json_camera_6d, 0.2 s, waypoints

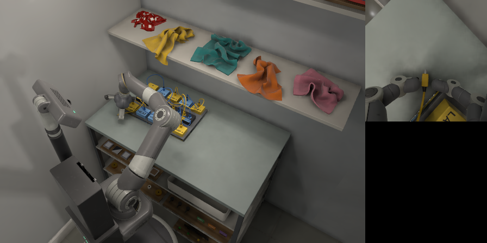R -371 -45 1879, -27 63 73, -12 -78 62, 19, tips 0 -22 158, 30 125 157, 0 20 160, -30 124 157. Base. Camera 1381, 0 -67 -74
{"arm": {"position": [-0.371, -0.045, 1.879], "rotation": [-0.956, -0.076, -0.284, -0.122, -0.777, 0.618], "gripper": 0.019, "thumb": [0.000, -0.022, 0.158], "index": [0.030, 0.125, 0.157], "middle": [0.000, 0.020, 0.160], "ring": [-0.030, 0.124, 0.157]}, "base": [0.000, 0.000, 0.000]}

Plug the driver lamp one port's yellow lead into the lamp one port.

{"arm": {"position": [-0.370, -0.040, 1.884], "rotation": [-0.955, -0.078, -0.286, -0.122, -0.778, 0.617], "gripper": 0.019, "thumb": [0.000, -0.022, 0.158], "index": [0.030, 0.125, 0.157], "middle": [0.000, 0.020, 0.160], "ring": [-0.030, 0.124, 0.157]}, "base": [0.000, 0.000, 0.001]}
